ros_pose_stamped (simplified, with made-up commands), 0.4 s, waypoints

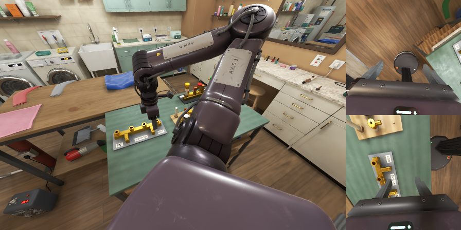R 301 -411 199, 0 1 -100, -63 78 1, 64. L 470 100 334, 0 0 -100, 0 -100 0, 110. Base. Head -70 44. Camera 82 -80 615, 24 -68 -69, -94 -34 0
right_pose: {position: {x: 0.3008, y: -0.4111, z: 0.1995}, orientation: {x: -0.331, y: 0.944, z: 0.005, w: 0.003}}
right_gripper: {position: 0.0639}
left_pose: {position: {x: 0.4696, y: 0.0996, z: 0.3339}, orientation: {x: -1.000, y: 0.000, z: 0.001, w: 0.000}}
left_gripper: {position: 0.1100}
base: {forward: 0.0000, left: 0.0000, turn_left: 0.000}
head: {pan: -1.228, tilt: 0.761}

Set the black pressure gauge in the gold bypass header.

right_pose: {position: {x: 0.2422, y: -0.5467, z: 0.1664}, orientation: {x: -0.523, y: 0.852, z: -0.001, w: 0.000}}
left_pose: {position: {x: 0.4694, y: 0.1000, z: 0.3339}, orientation: {x: -1.000, y: 0.000, z: 0.001, w: 0.000}}
base: {forward: 0.0000, left: -0.0001, turn_left: 0.000}
